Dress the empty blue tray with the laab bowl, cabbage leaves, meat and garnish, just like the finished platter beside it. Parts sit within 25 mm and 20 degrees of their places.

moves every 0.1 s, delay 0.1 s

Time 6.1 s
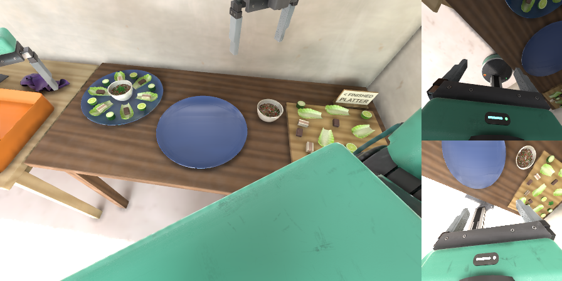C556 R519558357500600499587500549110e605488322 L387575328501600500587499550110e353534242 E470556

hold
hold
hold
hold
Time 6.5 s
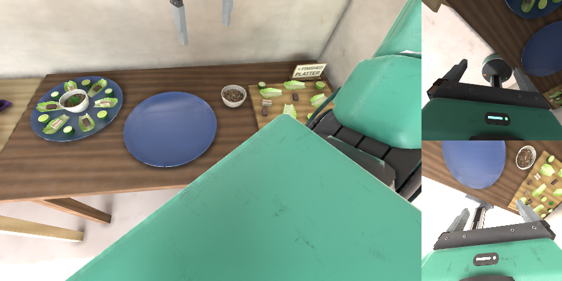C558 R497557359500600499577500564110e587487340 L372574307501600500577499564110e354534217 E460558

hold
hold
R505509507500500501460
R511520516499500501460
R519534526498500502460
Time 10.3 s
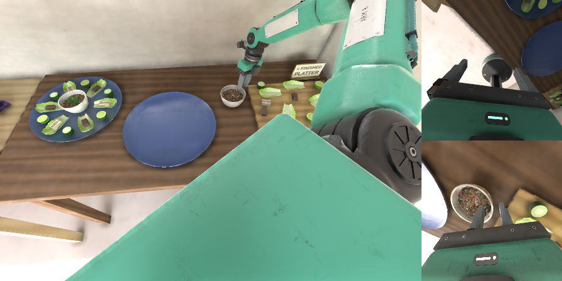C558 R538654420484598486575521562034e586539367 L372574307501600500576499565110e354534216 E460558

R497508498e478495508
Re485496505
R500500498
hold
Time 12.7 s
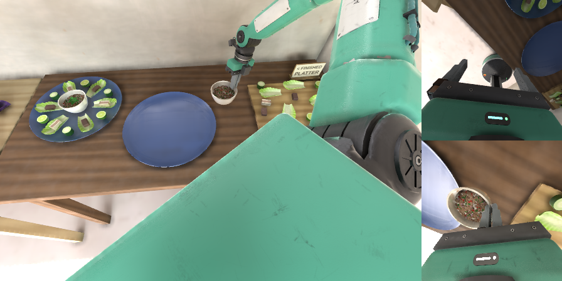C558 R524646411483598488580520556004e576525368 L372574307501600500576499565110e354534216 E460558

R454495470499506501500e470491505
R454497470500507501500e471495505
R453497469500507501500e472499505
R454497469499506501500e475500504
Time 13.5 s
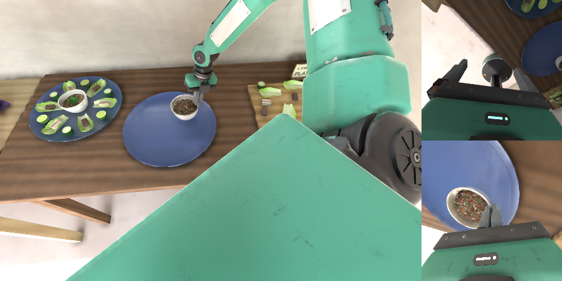C558 R485646387481598492590520540004e551518371 L372574307501600500576499565110e354534216 E460558

R467500478499505501500e484515505
R475503483500504501500e484514504
R484506488e486511503
R491506493
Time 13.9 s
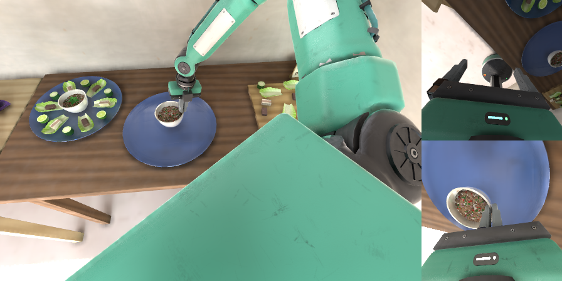C558 R471647379481598493592520533004e542522372 L372574307501600500576499565110e354534216 E460558

hold
hold
hold
R501498499
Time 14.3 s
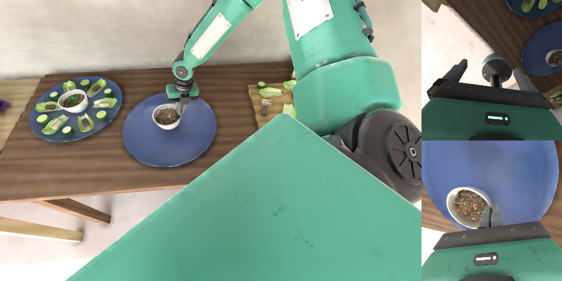C558 R470649378481598493592521533004e539523372 L372574307501600500576499565110e354534216 E460558

hold
hold
R501499499
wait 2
R501498499
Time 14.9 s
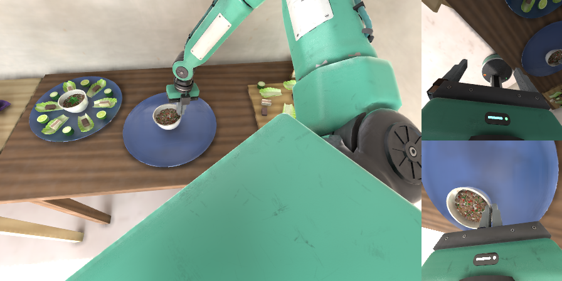C558 R470649378481598493592521533004e539523372 L372574307501600500576499565110e354534216 E460558

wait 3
L501500499
R500499499
R500500499 L501501499
R501501499e501507501 L500502498e500504502
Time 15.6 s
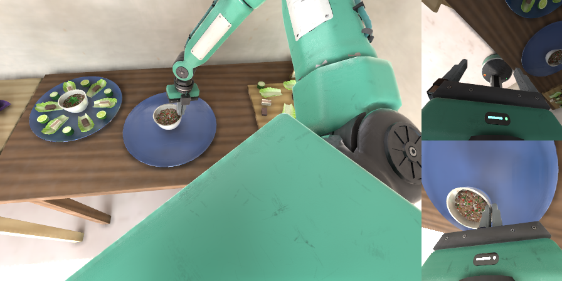C558 R470650378481598493592521533004e539523372 L372575307501600500576499565110e354534216 E460558

R501502499e501508501 L500503498e501505502
R501502499e501509501 L501503498e501506503
R500501499e501508501 L501503499e500506503
R500502498e501508501 L501504499e500506503
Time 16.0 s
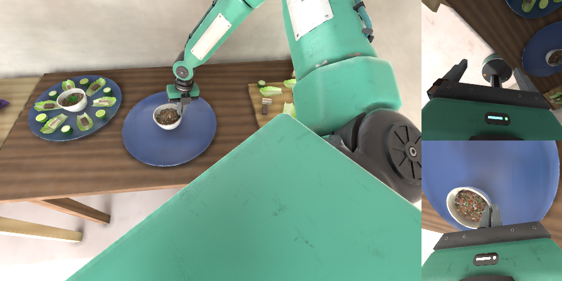C558 R470649378481598493592520533004e540523372 L372574307501600500576499565110e354534216 E460558

R500503498e500509501 L500504499e500505503
R501503499e500509501 L501504499e501506503
R501503499e501509501 L501503499e500506503
R500503499e500508501 L501503498
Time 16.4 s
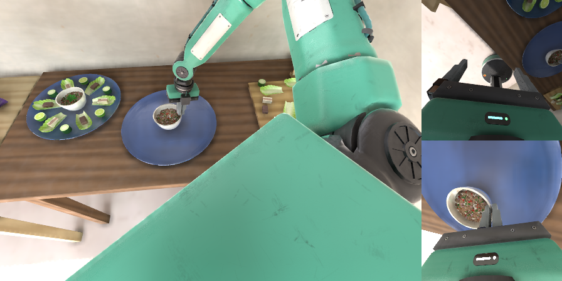C558 R470649378481598493592520533004e539523372 L372575307501600500576499565110e354534216 E460558

R500502499e500508501 L500503498
R500501499e501508501 L500504499
R501501498e501508501 L501503499
R501501499e501507501 L501502499
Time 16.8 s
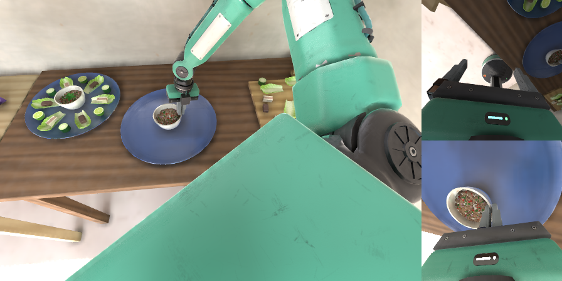C558 R470649378481598493592521533004e539523372 L372574307501600500576499565110e354534216 E460558

R501501499e502508502 L501501498
Re502507502
L501500499
hold
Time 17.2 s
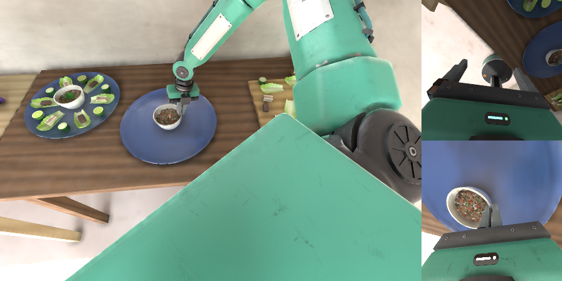C558 R470649378481598493592521533004e540524372 L372574307501600500576499565110e354534216 E460558

hold
R500500499
R500501499
Re495503500
R500502498500500500522
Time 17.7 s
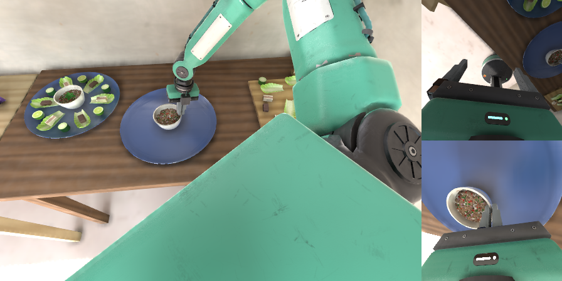C558 R470649379480598493592521533004e540524373 L372574307501600500576499565110e354534216 E460558

hold
hold
hold
R501498499
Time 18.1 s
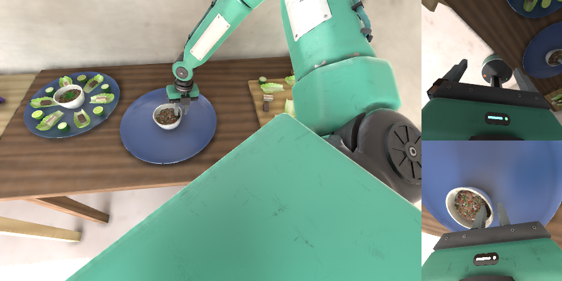C558 R470650378481598493592521533026e539523372 L372574307501600500576499565110e354534216 E460558

R502493500
R503487500
R505478500e520497500
R507472501500500500538e526495499
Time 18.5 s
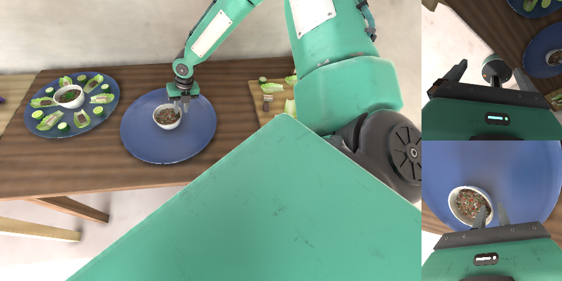C558 R471646379481598493592521533026e540522372 L372574307501600500576499565110e354534216 E460558

R507471502e523493498
R506475501
R504483500
R502490499
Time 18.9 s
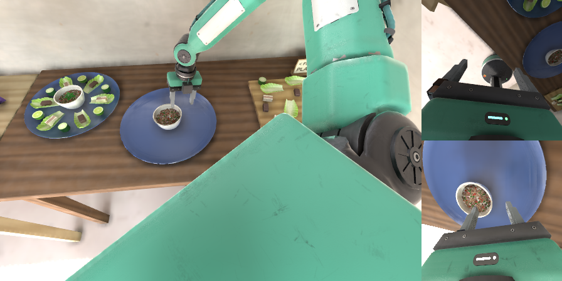C558 R473637379480598493592521533064e550519371 L372574307501600500576499565110e354534216 E460558

R501495499
hold
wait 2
R501498500
R503497503501500500500
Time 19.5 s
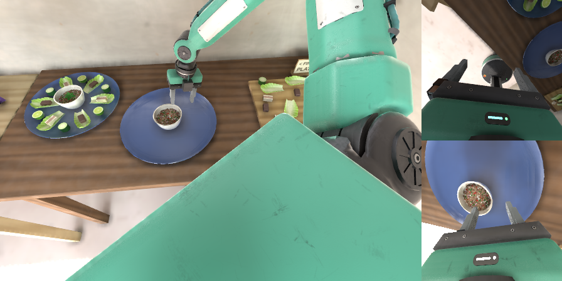C558 R473634379481598493592521533064e552517370 L372575307501600500576499565110e354534216 E460558

R506495507502500500500
R510493512503499499500
R513491516504498499500e505494497
R517489519505498499500e507491495
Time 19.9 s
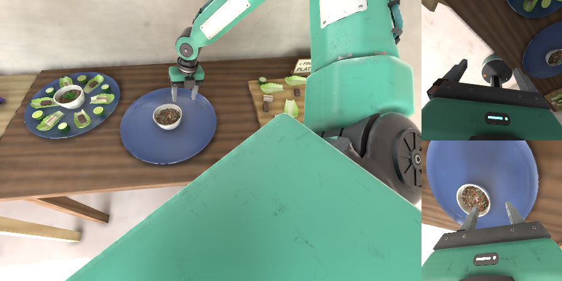C558 R476633383481598495592520534064e554517370 L372575307501600500576499565110e354534216 E460558

R520486522506498498500e510490494
R524484524506498498500e513490494
R528482527507498498500e516489493
R532481529507498497500e518489492
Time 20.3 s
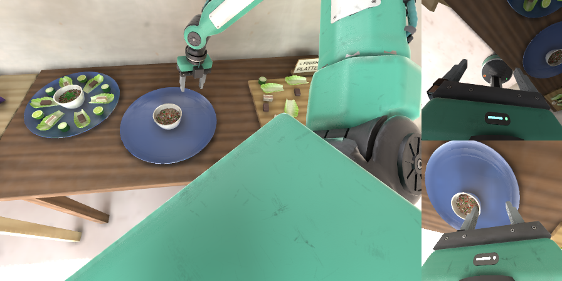C558 R484627392483599502591515538064e560511367 L372574307501600500576499565110e354534216 E460558

R536479530508497496500e520490490
R539477530508497496500e521490489
R543476531507497496500e523489487
R547476529507497496500e524490486
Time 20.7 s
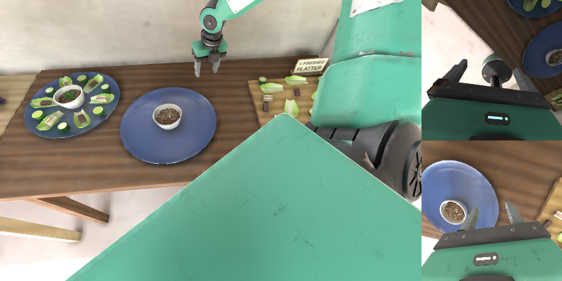C558 R499619405487598512590507543064e570507362 L372574307501600500576499565110e354534216 E460558

R550476527507497495500e527492485
R552476525507497495500e527494485
R555478522506497495500e528496484
R556480518505496494500e529499484
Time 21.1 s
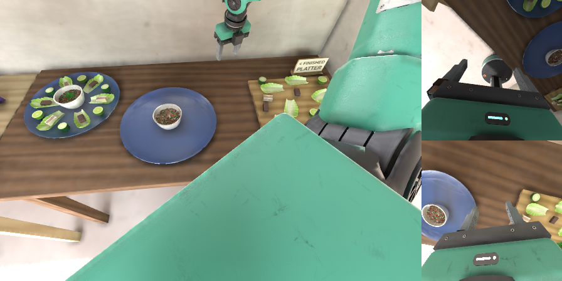C558 R519609417492597521588497548064e583503355 L372574307501600500576499565110e354534216 E460558

R557483515504496494500e529501483
R557486511503496495500e529504483
R557490508502495495500
R555494504501495495500
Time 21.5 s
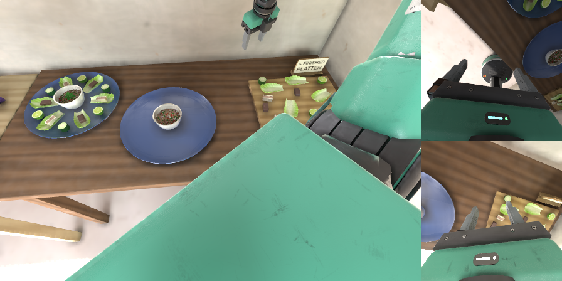C558 R543602424497596526584488553064e597503347 L372574307501600500576499565110e354534216 E460558

R552499500500494495500e527513485
R548503498499494495500e527517486
R544507496498493496500e525520488
R540511493498492497500e523521489
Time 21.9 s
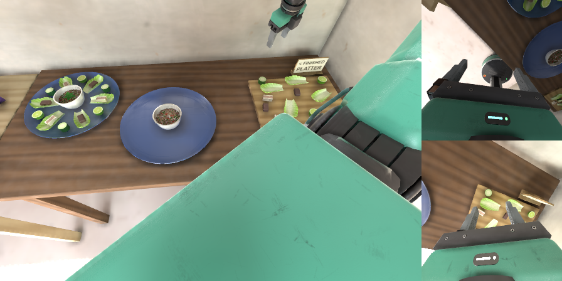C558 R565602426501597526578483560064e610509339 L372574307501600500576499565110e354534217 E460558

R535515492497491497500e521524491
R529518491496490497500e519527493
R524520490496489497500e517528495
R518521490496488498500e514528497
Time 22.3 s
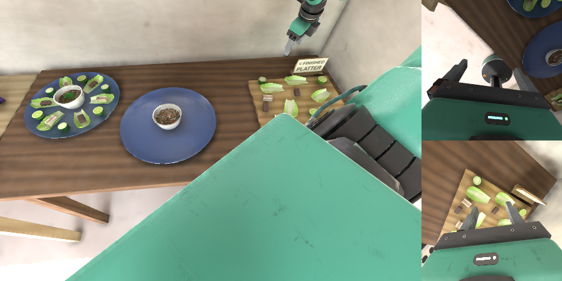C558 R580609423501598522568484571064e619518335 L372574307501600500576499565110e353534217 E460558

R513522491496488499500e511529499
R508523491495487499500e509531501
R504522491495486498500e506528503
R500521493496486499500e504526504
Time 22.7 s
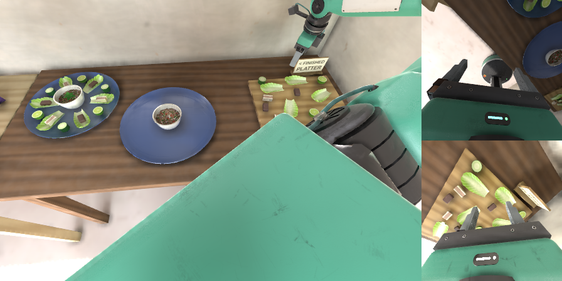C558 R586619420499599515554488583064e625530333 L371574307501600500576499565110e353534217 E460558

R497520494496486499500e502525505
R494519495497486499500e500524506
R493517495497486499500e499522506
R491515496497486499500e497520508
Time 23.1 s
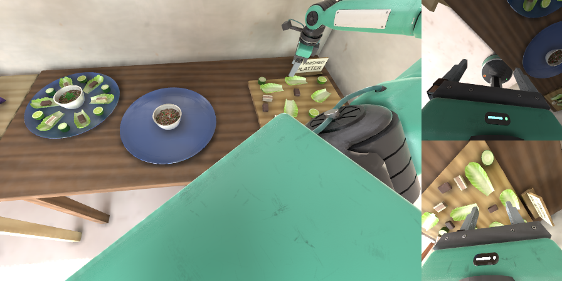C558 R585628418498600509534492594064e626540334 L371575307501600500576499565110e353534216 E460558

R490512497497486499500e495518510 L500499498
R490511498497487499500e495516509
R489509499498488499500e494514510
R489507500499489499500e494512510
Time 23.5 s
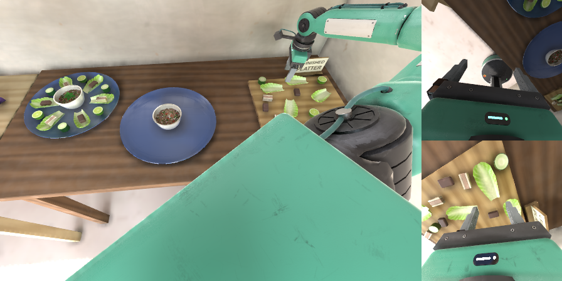C558 R581634417498600504515497599064e625547337 L371574307501600500576499565110e353534216 E460558

R491505499499490499500e495510509
R491504499499490499500e494509508
R492503500499491499500
R493502500499493499500
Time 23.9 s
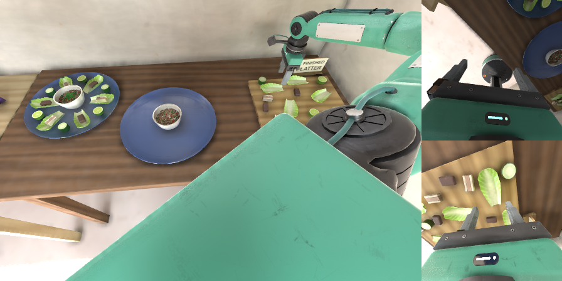C558 R576637417499600502498498600064e623551340 L371574307501600500576499565110e353534216 E460558

R494501500499494500500
R495500500500495500500
R497500499500497499500
R498499499500498499500
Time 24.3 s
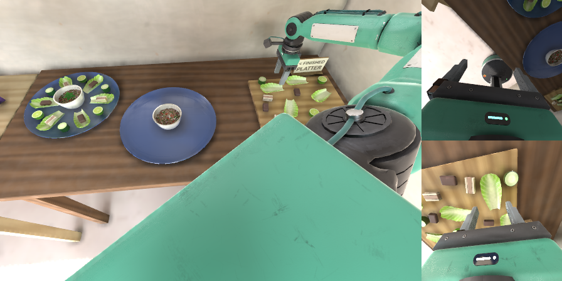C558 R574638418499600500489500599064e621552342 L372574307501600500576499565110e354534216 E460558

R499499499500499500500
hold
hold
hold
hold
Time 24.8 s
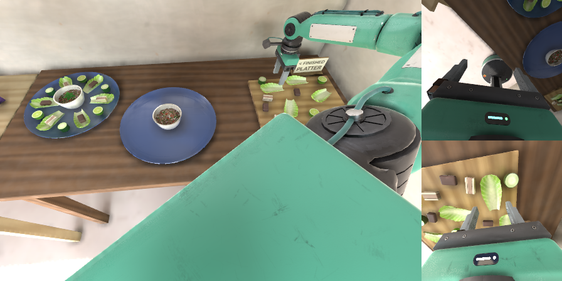C558 R573639418500600500487500599064e621553343 L372574307501600500576499565110e354534216 E460558

hold
R499498498
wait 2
R500499499
R498506500500501500500
R496515501500502500500
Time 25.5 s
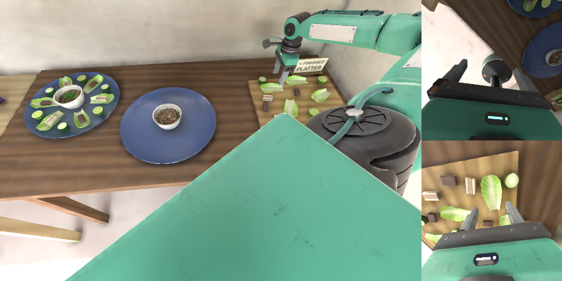C558 R573638418500600500487500599064e621553343 L372574307501600500576499565110e354534216 E460558

R496522501500502500500
R498524500
R499522499
R500517498
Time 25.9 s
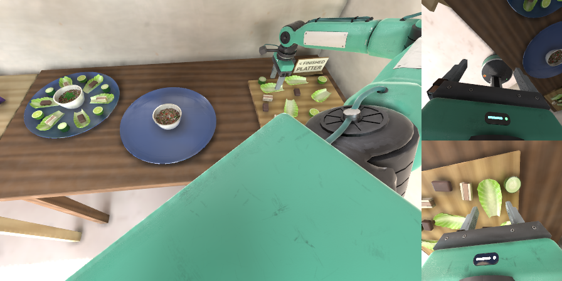C558 R572647418500600500490500599064e618555345 L372574307501600500576499565110e354534216 E460558

R500511498
R500507499
R500503499
hold
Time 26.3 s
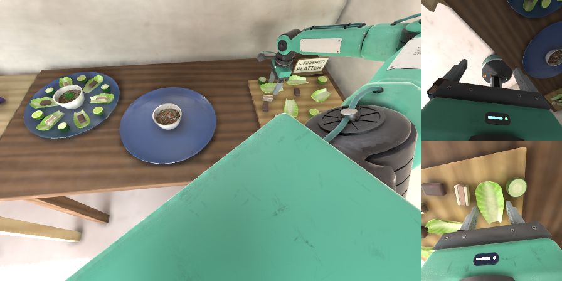C558 R572653418500600500489500599064e617557347 L372574307501600500576499565110e354534216 E460558

hold
R500499499500500500497
hold
R499498499500500500497
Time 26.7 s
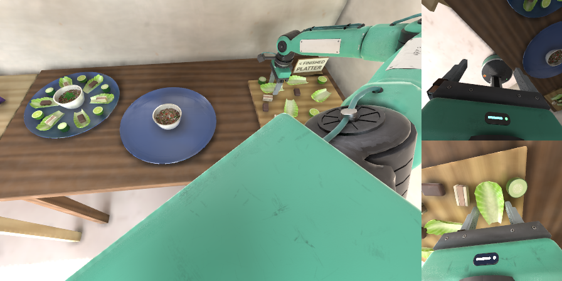C558 R572654418500600500489500599061e617557347 L372574307501600500576499565110e354534216 E460558

hold
R500498498501500500497
R500499498
R500499499500500500497
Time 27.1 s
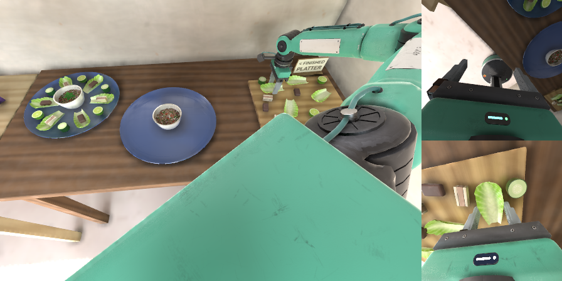C558 R572654418500600500489500599055e617557347 L372574307501600500576499565110e354534216 E460558

hold
R500498499500500500497
hold
R500497498
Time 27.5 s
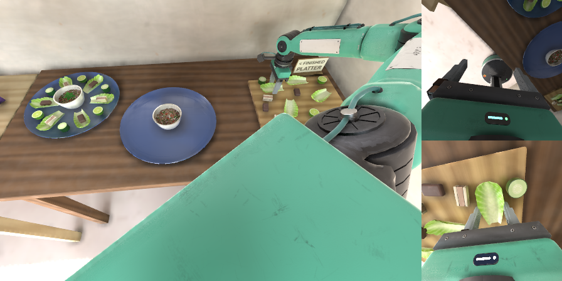C558 R572654418500600500489500599051e617557347 L372574307501600500576499565110e354534216 E460558

R500488499500500500497
R500479499
R500477498
R500481498
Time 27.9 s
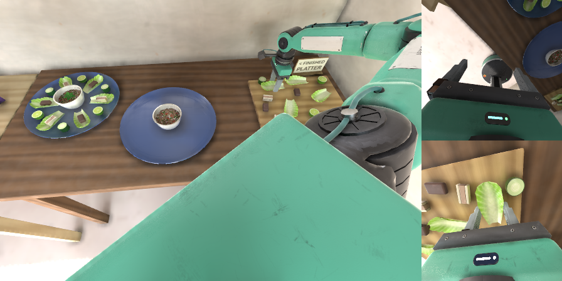C558 R572650418500600500489500599050e618556346 L372574307501600500576499565110e354534216 E460558

R500489499
hold
hold
hold
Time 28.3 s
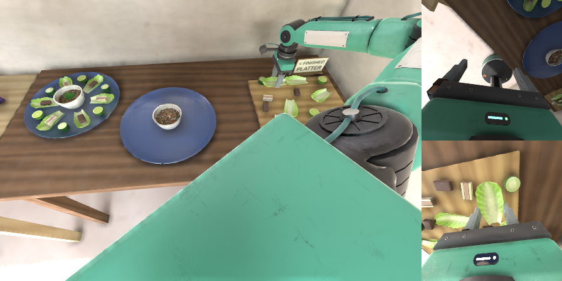C558 R572645418500600500489500599049e619555345 L372574307501600500576499565110e354534216 E460558

R487493496500503500500
R472488494500507500500
R454486492501511500500
R441488491500514500500
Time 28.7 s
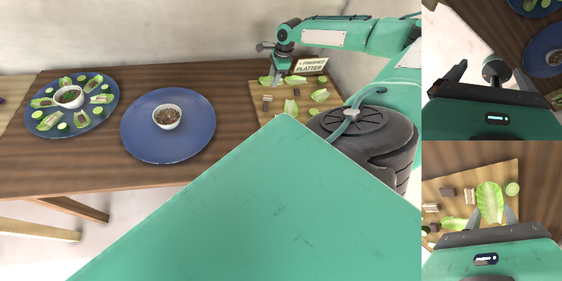C558 R566643418500600500494500600050e618555346 L371574307501600500576499565110e353534216 E460558

R433491489500516500500
R431494489500516500500
R430497488500516500500
R430498488500516501500e461519526
